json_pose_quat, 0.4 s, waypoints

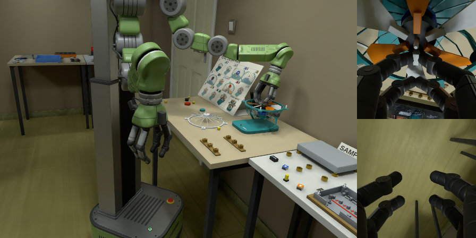R 352 -519 154, 0 0 -100, 34 94 0, 35, tips 19 -26 146, 18 25 147, -18 25 147, -18 -25 146. L 560 216 139, -23 -29 -93, 89 -46 -7, 3, tips 18 8 147, 18 -10 147, -18 -6 146, -18 5 146. Base. Camera 671 -1108 516, -35 87 -36, 92 39 5
{"right": {"position": [0.352, -0.519, 0.154], "rotation": [0.002, 0.175, 0.985, 0.002], "gripper": 0.035, "thumb": [0.019, -0.026, 0.146], "index": [0.018, 0.025, 0.147], "middle": [-0.018, 0.025, 0.147], "ring": [-0.018, -0.025, 0.146]}, "left": {"position": [0.560, 0.216, 0.139], "rotation": [0.066, 0.836, 0.516, -0.176], "gripper": 0.003, "thumb": [0.018, 0.008, 0.147], "index": [0.018, -0.010, 0.147], "middle": [-0.018, -0.006, 0.146], "ring": [-0.018, 0.005, 0.146]}, "base": [0.000, 0.000, 0.000]}

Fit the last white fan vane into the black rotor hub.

{"right": {"index": [0.018, 0.026, 0.147], "middle": [-0.018, 0.026, 0.147]}, "left": {"position": [0.560, 0.215, 0.134], "rotation": [0.066, 0.836, 0.516, -0.175], "gripper": 0.000, "thumb": [0.018, -0.002, 0.142], "index": [0.018, 0.005, 0.140], "middle": [-0.018, 0.005, 0.140], "ring": [-0.018, -0.006, 0.140]}}
